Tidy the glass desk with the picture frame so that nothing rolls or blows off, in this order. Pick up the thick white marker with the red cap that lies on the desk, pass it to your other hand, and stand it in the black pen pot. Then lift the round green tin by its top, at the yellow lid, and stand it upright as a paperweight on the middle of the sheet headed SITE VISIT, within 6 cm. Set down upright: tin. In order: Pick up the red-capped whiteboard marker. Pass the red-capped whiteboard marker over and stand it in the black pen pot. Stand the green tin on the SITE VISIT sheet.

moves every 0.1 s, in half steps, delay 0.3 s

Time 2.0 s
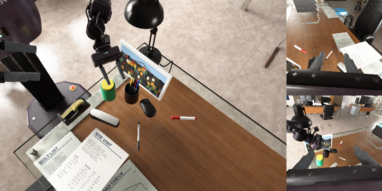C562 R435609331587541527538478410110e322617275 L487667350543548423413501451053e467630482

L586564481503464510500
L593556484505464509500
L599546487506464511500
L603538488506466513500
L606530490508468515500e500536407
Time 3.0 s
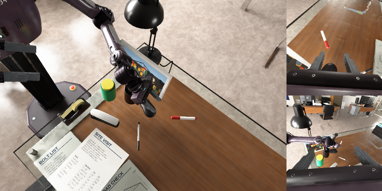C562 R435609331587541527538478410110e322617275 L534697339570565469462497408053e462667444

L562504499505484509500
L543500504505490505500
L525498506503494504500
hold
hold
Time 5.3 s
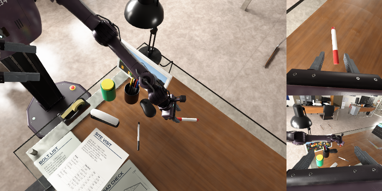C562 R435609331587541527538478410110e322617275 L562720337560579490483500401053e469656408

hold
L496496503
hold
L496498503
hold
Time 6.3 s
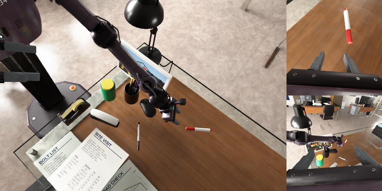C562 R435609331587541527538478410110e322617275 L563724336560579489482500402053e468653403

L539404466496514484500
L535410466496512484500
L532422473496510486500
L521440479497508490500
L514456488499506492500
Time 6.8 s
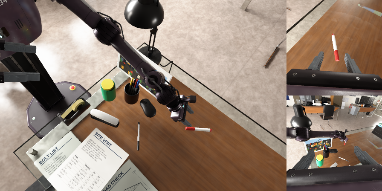C562 R435609331587541527538478410110e322617275 L574700326569569479471500404058e473644401

L507474495
L500486500500502498500
hold
hold
hold
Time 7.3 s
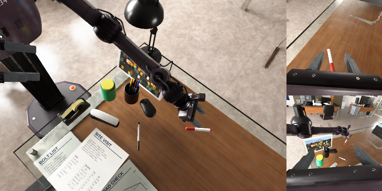C562 R435609331587541527538478410110e322617275 L579690322572565475467500406058e474638397

hold
R498500502
R498506502 L495504505e495506491
R498518502e502520500 L495518505e494520489
R498532502e502536500 L494532503e497530490
R498542502e502546500 L497540505e498536490
R498550502e498550500 L499548504e496534486
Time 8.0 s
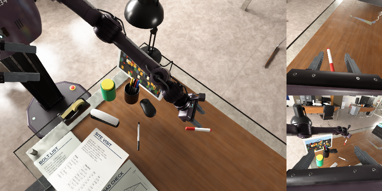C562 R435609331587541527538478410110e322617275 L579691322572565475466500406058e474639398

R498552502e496550501 L497550505e496532484
R498548502e498548500 L495546505e496534488
R498542502e502544500 L495540505e497536490
R498540502e504544499 L495538505e497536492
R498538502e504544499 L495536505e499536494
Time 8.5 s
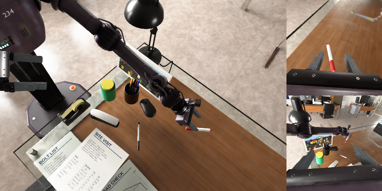C562 R435622331587541527538478410110e321629275 L579703322572565475466501406058e473650396

R498538502e504544499 L495538505e499534492
R498536502e504542499 L497536505e499534492
R498540502e504544499 L496536503e499536492
R498542502e504546499 L494538503e499540494
R498534502e508544499 L495534505e500542500
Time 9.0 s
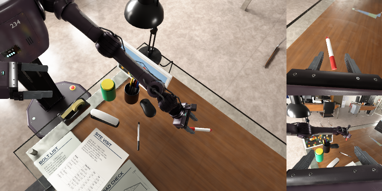C562 R435635331587541527538478410110e321643275 L579716322572565475466501406058e473664396

R498522502e510534497 L497522505e500534502
Re508518499 L497508505e497512496
Le495496493
hold
hold
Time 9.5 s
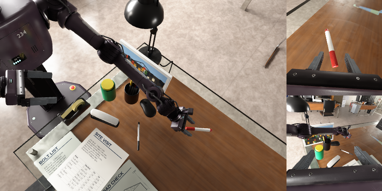C562 R435643331587540527538478410110e322651275 L579725322572565475466500406058e474674397

L497498505
R498500502 L497498505500500500460
L497496505498500500460
L495496505498500500460
L495498505
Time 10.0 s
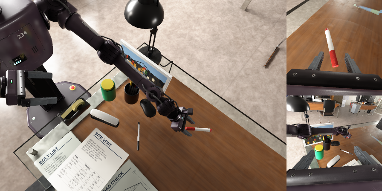C562 R435643331587541527538478410110e322652275 L579725322572565475466501406058e473674397

L497498505500500500460
L496498503500500500471
hold
hold
hold
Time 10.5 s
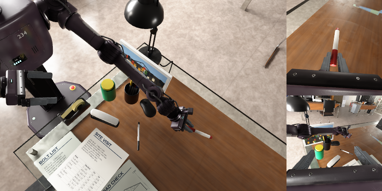C562 R435644331587541527538478410110e322652275 L579725322571565474466500406017e473674397

hold
hold
hold
L493496505
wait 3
L494498503
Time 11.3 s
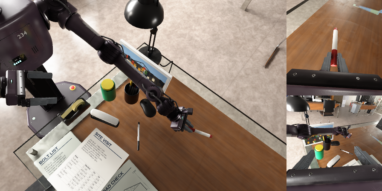C562 R435644331587541527538478410110e322652275 L578725322571565474466500406016e474675398

hold
R498494502 L497492505e499488494
R498482502e502486500 L496480503e499476492
R498468502e502472500 L496466503e499462492
R498456502e506464499 L494454503e499456494
R499448504e510458498 L497444505e500454498
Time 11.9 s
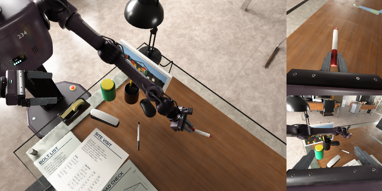C562 R435643331587541527538478410110e322650275 L578724322571565474466500406016e474674399

R499452504e508460499 L497452505e499454496
R498460502e504464499 L497460505e499456494
R498464500e502466500 L497462505e499458492
R498462502e502466500 L497460505e499456492
R498460502e502464500 L497460505e499456492
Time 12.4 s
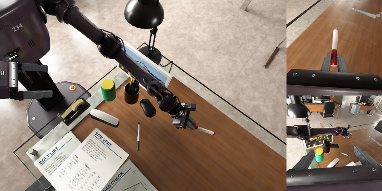C562 R435632331587540527538478410110e323641274 L578713322571565474466500406016e474665399

R498464502e502466500 L497462505e497456490
R498462502e502466500 L496460503e497454490
R498462502e502464500 L496460503e498454490
R498462502e502466500 L497460505e499456492
R498462502e502466500 L495462505e497456492
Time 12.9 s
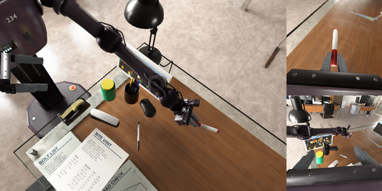C562 R435621331587541527538478410110e323628274 L578702322571565474466500406016e474653399

R499464504e498464500 L495464505e496452488
R497474505e494468501 L496472503e496454484
R496488503 L496486503e496472486
R498496500 L494494503e498488490
hold
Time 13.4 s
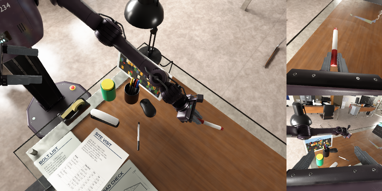C562 R435611331587541527538478410110e323620275 L578693322571565474466500406016e474644399

hold
L497496505
R498498502500500500460
R503504495505500503460 L483490495498504498500
R510514486511500506460 L467482483495510497500
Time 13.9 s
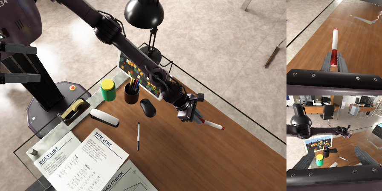C562 R435610331587541527538478410110e321618275 L578691322571565474466500406016e474641399

R520526475520500511500 L445472472493516497500
R527534465526500514460 L425464461490524498500
R530540461531500518467 L414460456488528498500
R532542459533500517500 L408458457485530496500
R532540457533498517500 L403460462485530496500e483540533
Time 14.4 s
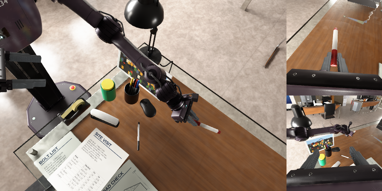C562 R439614326585543532539491408076e321620275 L569687317570563465458497410016e474648405

R532540457533498519500 L400464467485532496500e480538529
R532542457531500519500 L398464471485532496500e482532529
R534540458531500518500 L395466476485532496500e482528529
R534540458531500518500 L394468484485534496500e482528531
R532540459533500519500 L393470490483534496500
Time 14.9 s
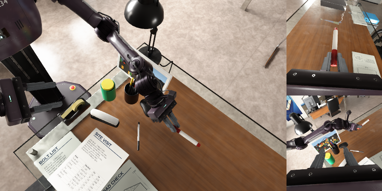C562 R448626314576545547539527412050e326626275 L543677306558554439434489426016e470659417

R534540458533500519500 L390474497484534498500
R534538456531500519500 L389476503485534496500
R534538456531500518500 L390480511485534496500
R534538458531500518500 L392482519483534496500e477518546
R532538459531500519500 L392486525483534496500e475516546
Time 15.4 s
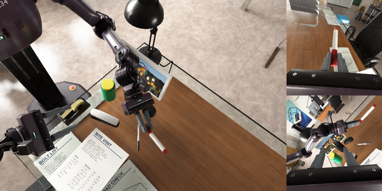C562 R457638301568541561531559426050e337631275 L514669303538542418414483452016e465667428

R532536459531500519500 L395488528485532496500e477512548
R529532463527500516500 L411492530488528498500e480508543
R526528470522500513500e569462514 L425494528490524498500
R519520477518502509500e552466512 L445496523491518497500
R509512482511502506500e542474512 L462498518494512499500
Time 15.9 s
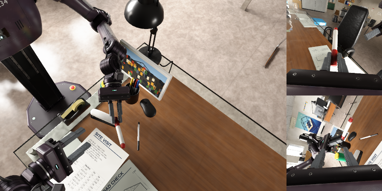C562 R467648289561532573519583448050e355629276 L485666308512529405403481482016e459671442

R503504491 L479498511
R500500500500500502500
hold
hold
hold
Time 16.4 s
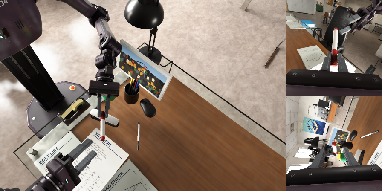C562 R471652284559527576514590458050e367622278 L474665313501524403402482495016e455672450

hold
hold
R495496507 L500498500
R493496509
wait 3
R511504517
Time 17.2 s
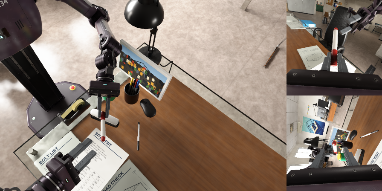C562 R471652284559527576513590458050e366623278 L475665313501524403402482494016e455672450

R523510531
R531514542 L500500502
R533514544
R526512535
R518508526
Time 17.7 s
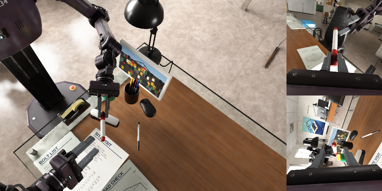C562 R473654287559527576513590458050e368624279 L475665313501524403402482494016e455672450

R508504513
hold
R496496503
hold
R497498505500500500460
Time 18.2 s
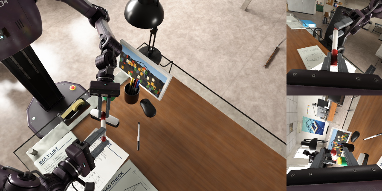C562 R480657295559527576513590458050e371628281 L475665313501524403402482494016e455672450

R497498505500500500460
R496498503500500500460
hold
hold
R497498505500500500464
hold
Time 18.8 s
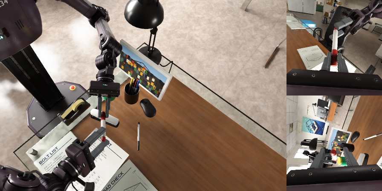C562 R480657295559527576513590458043e371628281 L475665313501524403402482494016e455672450

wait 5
L498498500500500500529
hold
hold
L498498502
hold
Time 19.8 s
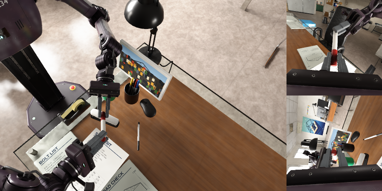C562 R480657295559527576513590458017e371628281 L475665313501524403402482494016e455672450

hold
R499494494498500498500 L498496512
R503486479 L497492531
R506480489491496495500 L497488557
R511484517480492491500 L496486582
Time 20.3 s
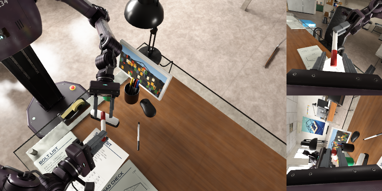C562 R480657295559527576513590458017e371628281 L475665313501524403402482494045e455672450

R513492545472488490500 L489496597
R513496561470488488500 L479514600e459466599
R512500565470488486500 L472528597e444464596
R509504561470488486500 L468538594
R511504559470488488500 L467544590
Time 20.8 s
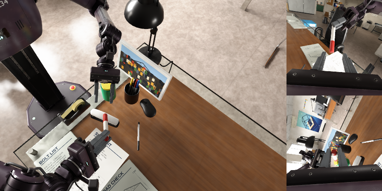C562 R483654296556534575521582447017e375622282 L474663329501524403402482494045e453666467

R513504561470488488500 L469546590
R514504563470488486500 L470546592e416456559
R511506561470488486500 L468544592e412458548
R511506559470488488500 L467544590e413458538
R513506559470488488500 L467544588502500500500e402474519
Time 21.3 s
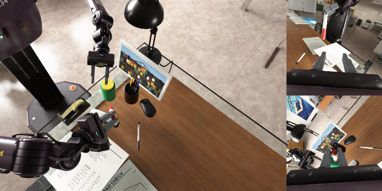C562 R487655313553549569537561429017e375622282 L466674355501524403402482495045e434653492

R513506559470488488500 L472542581e399494501
R513508559470486486500 L476536570e412504491
R513506557472488486500 L480528556e431508486
R513508557472488488500 L486520539e451512485
R512506551474490490500 L491512524e472512488
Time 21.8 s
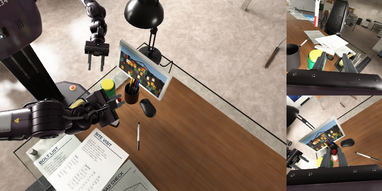C562 R491657330551562559551534421017e380619284 L458685379501525403402482494045e407644500

R510504541478492491500 L495504509e489506496
R505504532483492493500
R502502524487494494500
R500500512493498497500
R499500504498498498500
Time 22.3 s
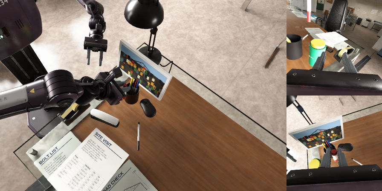C562 R496659344553570548562507422017e387615289 L455690389501525403402482494045e395646497

hold
R496498501
hold
hold
R498498498
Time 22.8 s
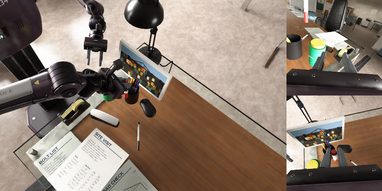C562 R496660348553572545565500424017e389614291 L455690389501525403402482494045e396646497

R497498494 L496500499
hold
hold
hold
R505500517
R515504534
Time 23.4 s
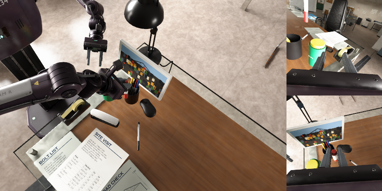C562 R496660347553572545565501424017e389613291 L455690388501525403402482494045e396646497

R524510553502502498500
R532516562504502497500
R531532556
R526546540502500498500
R515560520
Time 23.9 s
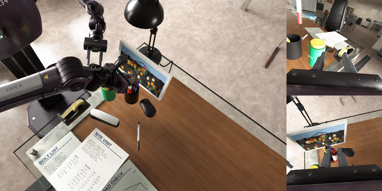C562 R501662356554571546564501423017e393614295 L455690388501525403402482494045e396646497

R509564503
R505564495
R504558497
R500550498
R498542498
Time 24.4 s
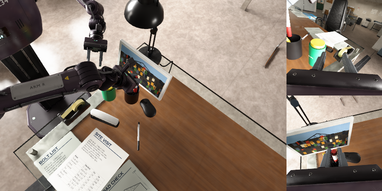C562 R507677363554570547564501423017e399621303 L455690388501525403402482494045e396646497

R498538500
R496536501
R496534499
R496534499
R498530500
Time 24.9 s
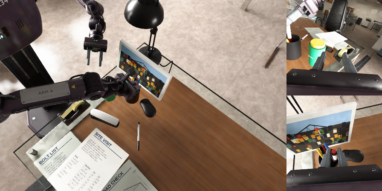C562 R508690362554570547564501423017e400628305 L455690388501525403402482494045e395646497

R498524500
R496514501
hold
hold
R498500498500500500519
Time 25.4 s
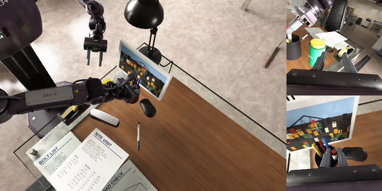C562 R508699362554570547564501423017e400632307 L455690388501525403402482494045e395646497

hold
hold
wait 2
R496496501
R496486501
R496468499
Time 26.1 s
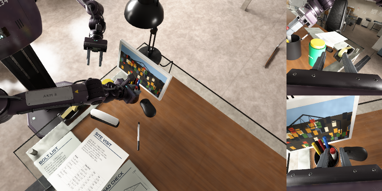C562 R508699362554570547564502423035e400632307 L455690388501525403402482494045e396646497

R491446497
R485428496500502500500
R467422499500508500500
R438434503500516500500e460494449
R416448507500522500500
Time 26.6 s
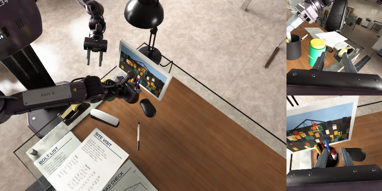C562 R507691362554570546564501423036e399627303 L455690388501525403402482494045e395646497

R406462506500526500500
R404472507498526500500
R404482507498526500500
R412492507500524500500
R424500506500520502500
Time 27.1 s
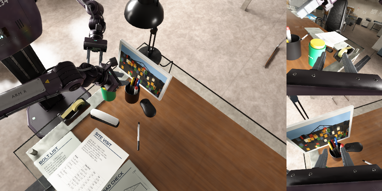C562 R491676363561570537551501414036e388627292 L455690388501525403402482494045e395646497

R440504505500516502500
R456504503500512500500
R472504502498508500500
hold
hold
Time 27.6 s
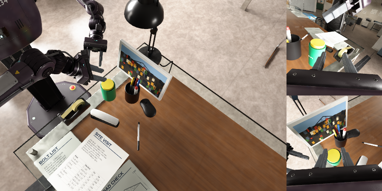C562 R469674364568570523532500405036e379628286 L455690388501525403402482494045e396646497

R498498500
hold
R500506502500500500540
R507524505500502500540
R513538508500506500540
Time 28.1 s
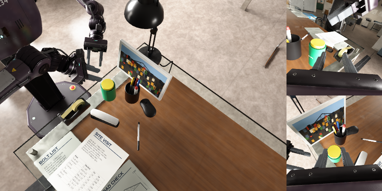C562 R466675364568570520529500404036e379629286 L455690388501525403402482494045e396646497

R520546509502508500540
R520548509500506500538
R515546508500504500500
R511542506500504498500
R507540503
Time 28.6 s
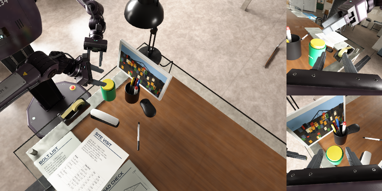C562 R470684366569571517524500403068e381633288 L455690388501525403402482494045e396646497

R504536501
R504530501
R502520500
R498506500
R496500501
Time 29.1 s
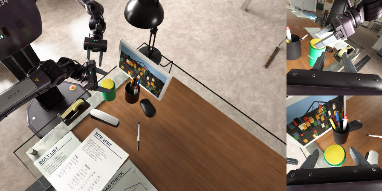C562 R473695367569570516522500403085e383638291 L455690388501525403402482494045e396646497

hold
hold
R498498498500502500460
R498498498500502500460
R498498500500500500460
hold
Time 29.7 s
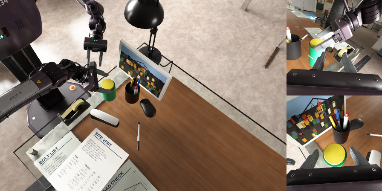C562 R474697368569570516522500403085e383639292 L455690388501525403402482494045e396646497

R498498500500500500460
R498498500500500500460
R498498500500500500490
R498498500500500500490
R496486501502500500490
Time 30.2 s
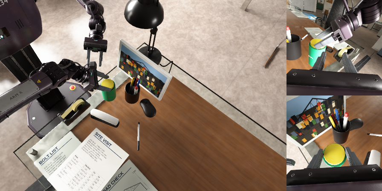C562 R474697368569571515522500402059e383639292 L455690388501525403402482494045e396646497

R496466501
R497442496
R497422494
R495416481500506498500
R492418463500512498500
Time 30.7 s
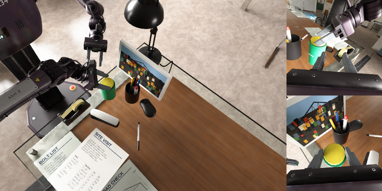C562 R474691367569571516522501402058e383637291 L455690388501525403402482494045e396646497

R488432437500516500500
R485454413500522500500
R482474398500528500500
R481488390500530500500
R483496387498530498500
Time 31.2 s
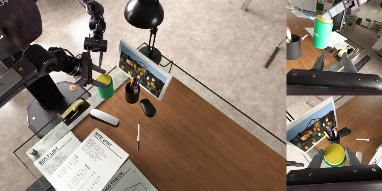C562 R472672354571570507510501401058e380629286 L455690389501525403402482494045e396646497

R481498388498530498500
R479498388500532500500
R479498388500532500500
R479498388500530500500
R479498388500530500500e457486486
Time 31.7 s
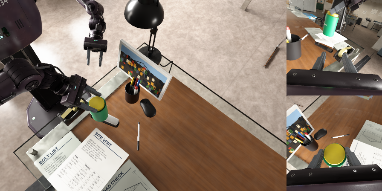C562 R467671323570570487481500402058e366627279 L455690388501525403402482494045e396646497

R479500390500530500500
R479502392500530500500
R478516398498528500500
R480534410498524500500
R483550432500518500500
